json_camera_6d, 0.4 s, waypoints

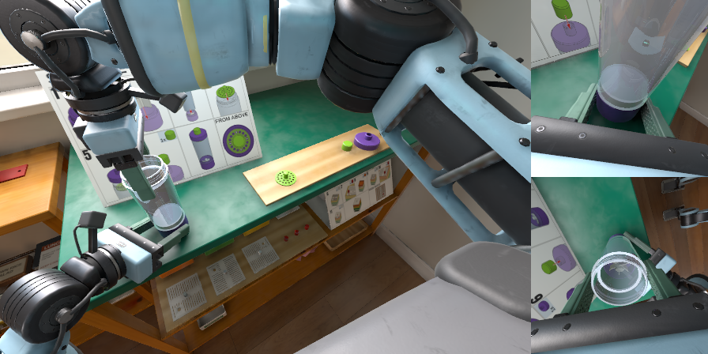R -203 -1 361, -1 71 71, 36 66 -66, 70. L -205 103 460, 40 -31 86, 90 32 -31, 61. Camera 1255, 0 -70 -71
{"right": {"position": [-0.203, -0.001, 0.361], "rotation": [0.933, -0.250, 0.259, 0.360, 0.660, -0.659], "gripper": 0.070}, "left": {"position": [-0.205, 0.103, 0.460], "rotation": [0.177, -0.898, -0.403, 0.898, 0.315, -0.308], "gripper": 0.061}}

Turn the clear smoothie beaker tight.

{"right": {"position": [-0.202, 0.000, 0.363], "rotation": [0.922, -0.269, 0.279, 0.388, 0.653, -0.651], "gripper": 0.084}, "left": {"position": [-0.206, 0.103, 0.460], "rotation": [0.185, -0.897, -0.402, 0.897, 0.321, -0.304], "gripper": 0.051}}
